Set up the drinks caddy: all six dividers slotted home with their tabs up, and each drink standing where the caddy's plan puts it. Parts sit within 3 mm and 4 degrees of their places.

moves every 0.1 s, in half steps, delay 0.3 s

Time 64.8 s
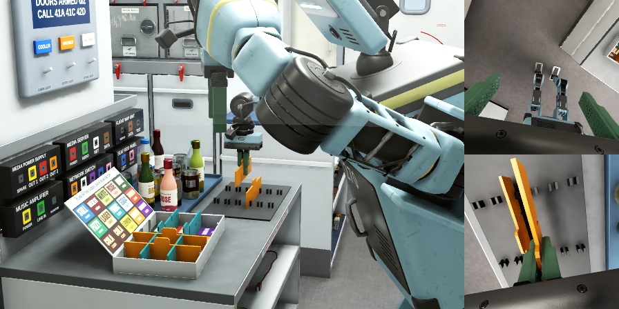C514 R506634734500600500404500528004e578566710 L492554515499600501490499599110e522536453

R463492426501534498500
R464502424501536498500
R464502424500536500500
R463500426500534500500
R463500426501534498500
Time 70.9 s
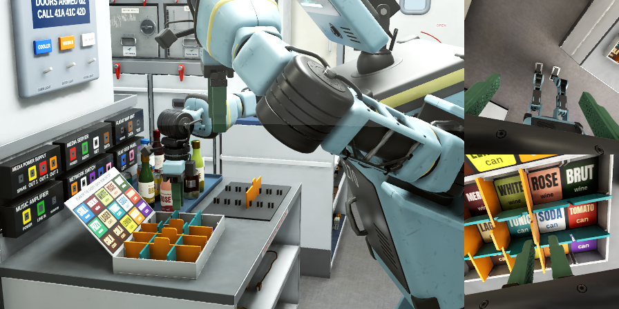C514 R464634646500600500512500599021e522573694 L492554515499600501490499599110e522535453

R545498576500464500500
R545498576500464500500
R545498576500464500500
R545498576500464500500
R543498575500464500500
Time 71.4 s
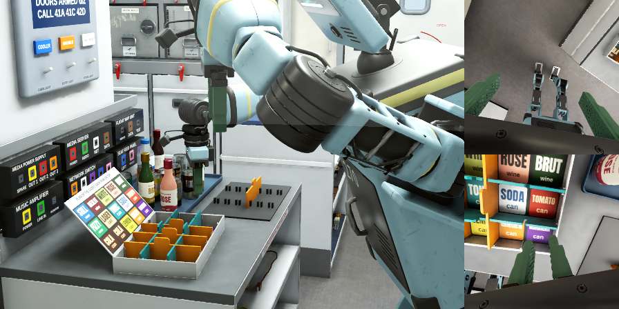C514 R477632669501600500475501597021e544569706 L492554515499600501490499599110e522535453

R545498576500464500500
R545498576500462500500
R545498576500462500500e564496507
R545498576500464500500
R545498576500464500500
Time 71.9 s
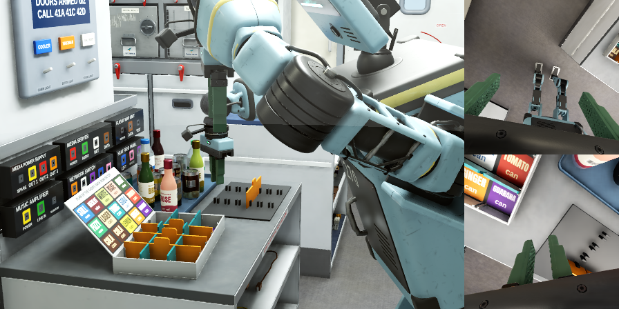C514 R489631690501600500444500583021e563566710 L492554515499600501490499599110e522535453

R544498578500464500500
R545498576500462500500
R543498575500464500500
R543498575500464500500e536498495
R544498573500464500500e529504496
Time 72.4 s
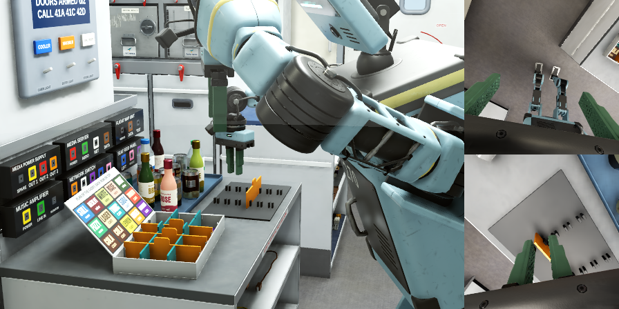C514 R502631712500600500419500558021e578564709 L492554515499600501490499599110e522536453

R540500569500466500500
R532504554500474500500
R520514532500484500500
R508516515502492501500
R502508505
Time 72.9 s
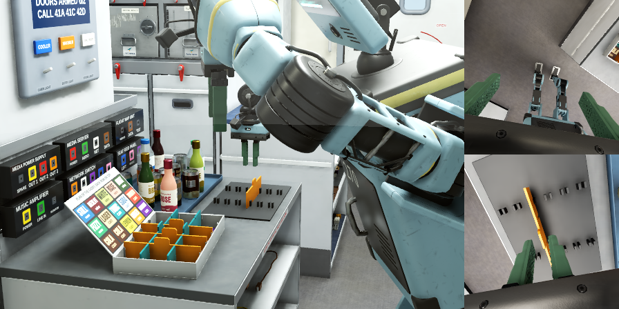C514 R513631731501600499405501531021e586564708 L492554515499600501490499599110e522535453

hold
hold
hold
R500516500
R500534500
R501552498498500499500
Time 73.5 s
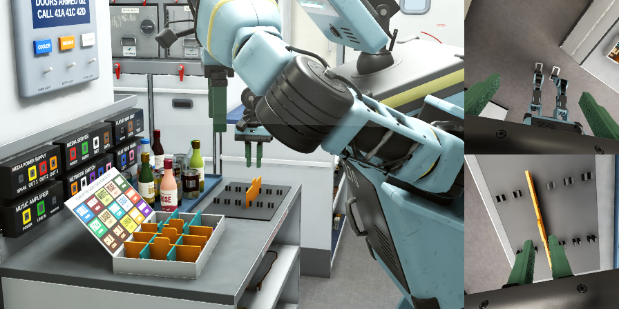C514 R514633733500600500404500527021e586564708 L492554515499600501490499599110e522535453

R501564498
R500564500e483510503
R498558499e483514503
R500546500
R500536500
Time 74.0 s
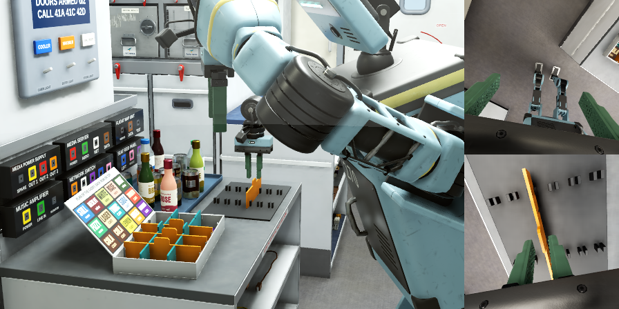C514 R514645733501600499404501527021e582565709 L492554515499600501490499599110e522536453

R500520500
hold
hold
R500500500500500500480
hold
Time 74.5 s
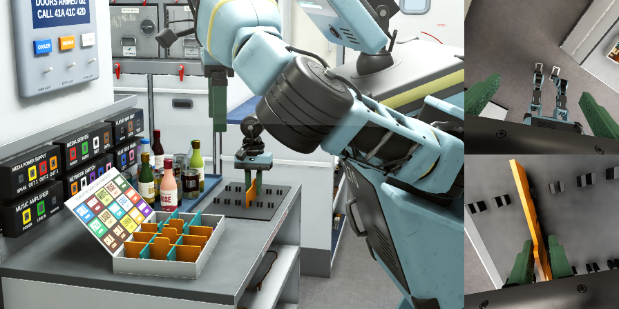C514 R514655733501600499404501527021e579566709 L492554515499600501490499599110e522536453

R500500500
hold
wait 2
R500484500
R500466500
R502442501
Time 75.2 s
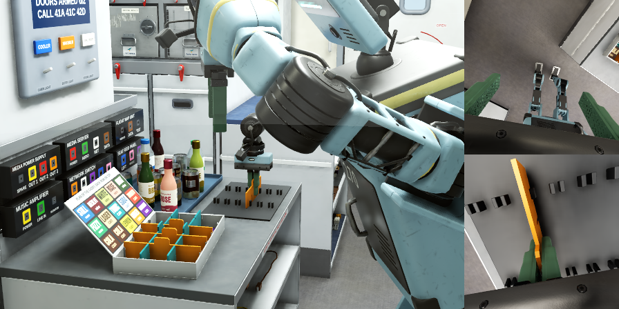C514 R514655733501600499404501527004e579566709 L492554515499600501490499599110e522536453

R499426497
R490428484500508500500e514498498
R479444470501518498500e507502499
R467466455503528499500
R460482442501534498500
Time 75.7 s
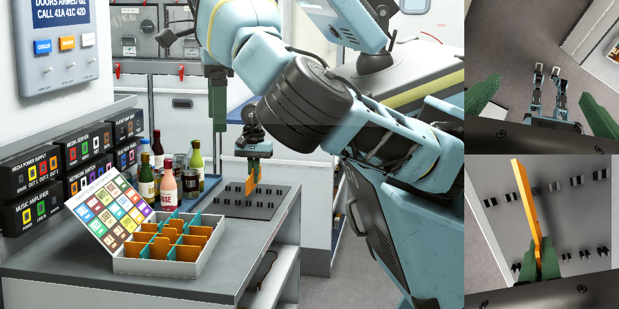C514 R514641732500600500404500528004e584564709 L492554515499600501490499599110e522536453

R458490437501536498500
R458490437503536499500
R458488437503536499500
R458488437500538500500
R458490437500536500500
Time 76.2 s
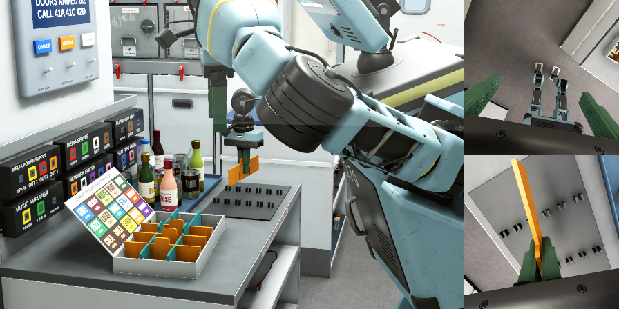C514 R504634718501600501416501554004e578565710 L492554515499600501490499599110e522535453

R458490437501536498500
R458488437501538498500
R458488437501538498500
R458490437501536498500
R458490437501536498500
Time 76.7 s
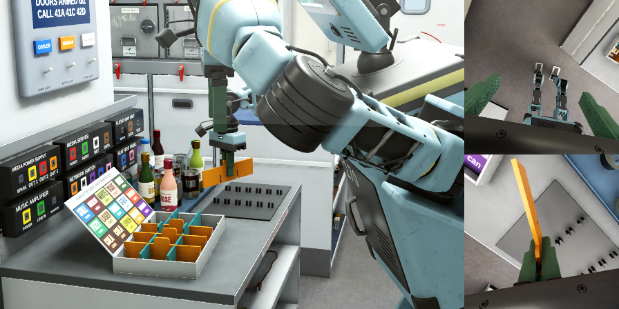C514 R492631700503600502440500580004e565566710 L492554515499600501490499599110e522535453

R457488438501536498500
R457488438501538498500
R456490436501538498500
R458490437501536498500
R458488437501536498500e437500478
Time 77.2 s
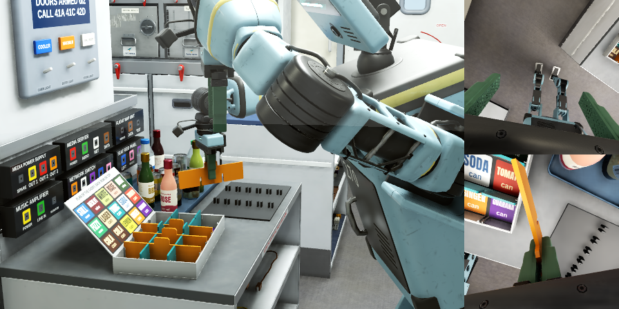C514 R482628684505600501468500595004e552568708 L492554515499600501490499599110e522535453

R458490437500536500500
R460496440500536500500
R466504447498530499500
R478520467498518499500
R489528486500508500500
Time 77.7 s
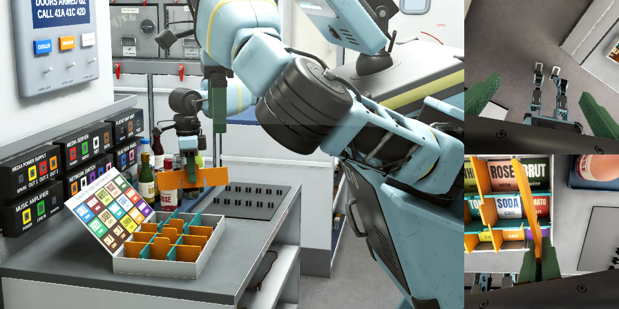C514 R469625664506600500506500600004e531569700 L492554515499600501490499599110e522536453

R497520496
hold
hold
R501518503500502500500
R498536504
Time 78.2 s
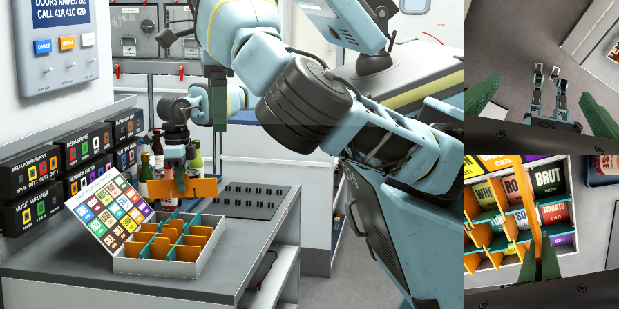C514 R464630658507600499518500598004e527571698 L492554515499600501490499599110e522536453

R499546502
R500544500
R500538500
R500530500
R500526500
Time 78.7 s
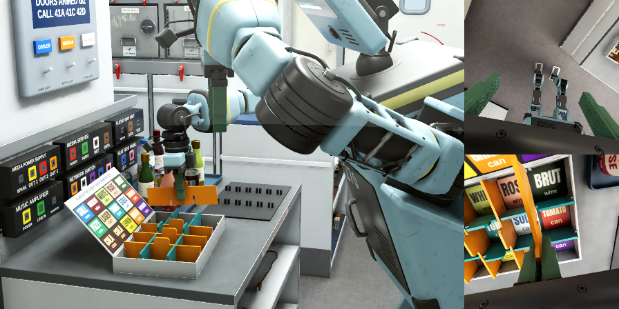C514 R464637658507600498519500598004e527573697 L492554515499600501490499599110e522536453

R500522500
R500518500
R500518500
R496512500
R493508501
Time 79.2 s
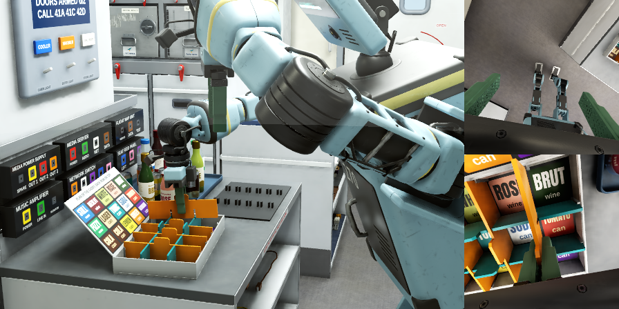C514 R464645659507600498519500598004e526575697 L492554515499600501490499599110e522536453

R496510500501500503500
R497514501501500507500
R499520502502500510500
R500526500502500510500
R500530500
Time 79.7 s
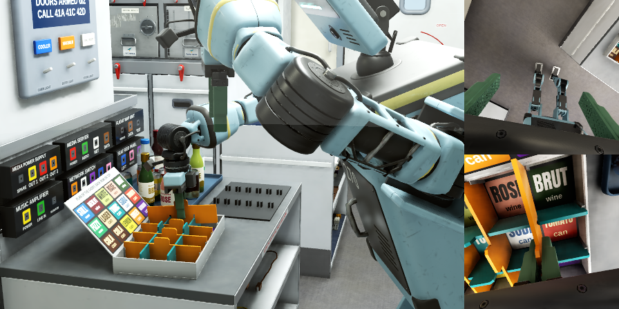C514 R464649658506600499519500598004e526577697 L492554515499600501490499599110e522536453

R500528500501500503500
R500518500
hold
hold
hold
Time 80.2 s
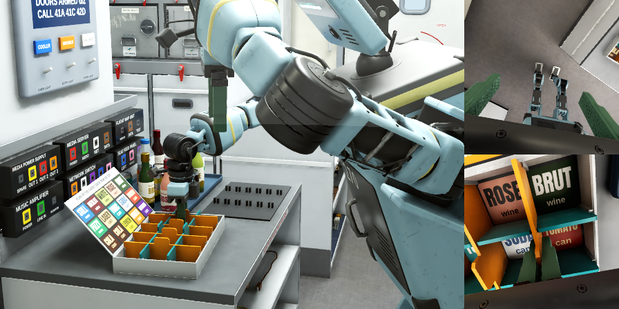C514 R464655658500600500519500598004e527578697 L492554515499600501490499599110e522536453

R500504500498500499517
hold
hold
R501500498501500498500
R503490499501500498526
R500478500
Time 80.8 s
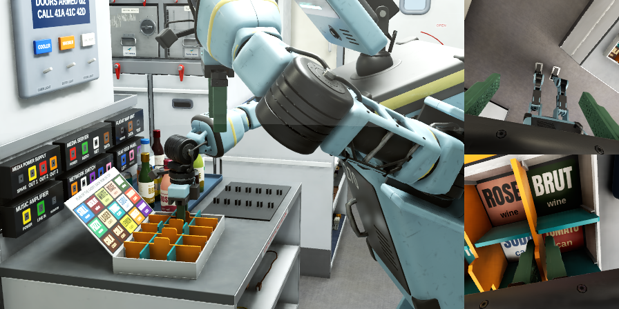C514 R464656659499600500519500598019e528579697 L492554515499600501490499599110e522536453

R500456500e506480505
R502432501e510472507
R503414508501500503500
R506406519502500505500
R511412537502500510500
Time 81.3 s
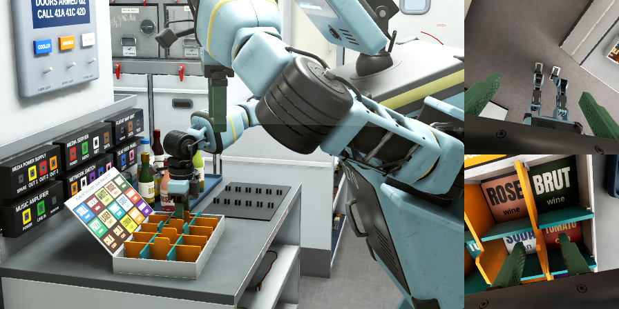C514 R464651658500600500519500598047e528577698 L492554515499600501490499599110e522536453

R516424557503500517500
R522438578505500522500
R525454588504500524500
R526462591505498527500
R528464592505498527500
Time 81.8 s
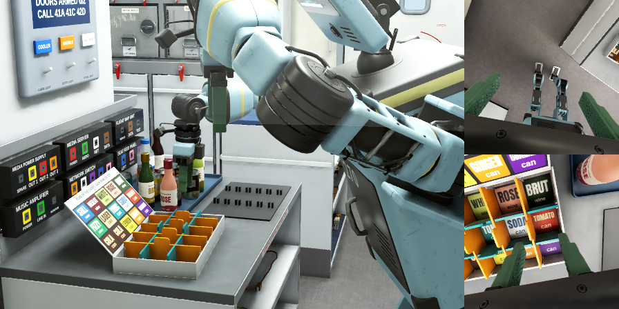C514 R467627666491600502519500598047e539569703 L492554515499600501490499599110e522535453

R527464594505500527500e601494512
R525466593505500527500e598502504
R525466588505498527500e590500498
R524468583505498525500e577498493
R520472568503500521500
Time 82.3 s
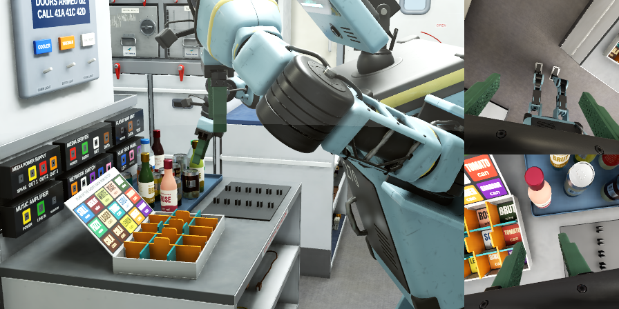C514 R475615694464593506518501598047e572566710 L492554515499600501490499599110e522536453

R514482547502500514500
R507488526503500508500
R502496510
hold
hold
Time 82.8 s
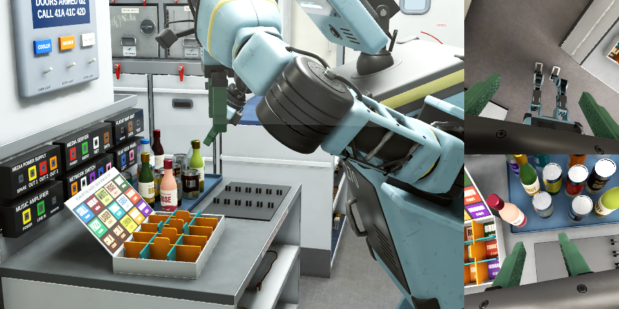C514 R480607713447584508517501599047e586566708 L492554515499600501490499599110e522536453

hold
B500499500
B499497502
B497493503
B495488505
B493484507
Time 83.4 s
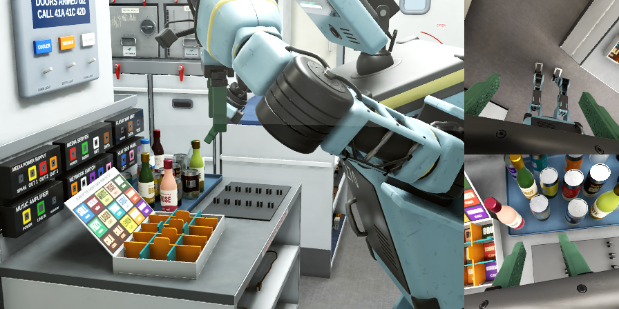C514 R480607713447584509517500599047e586566709 L492554515499600501490499599110e522536453

B492481508
B491478509
B490475511
B489472513
B487469513
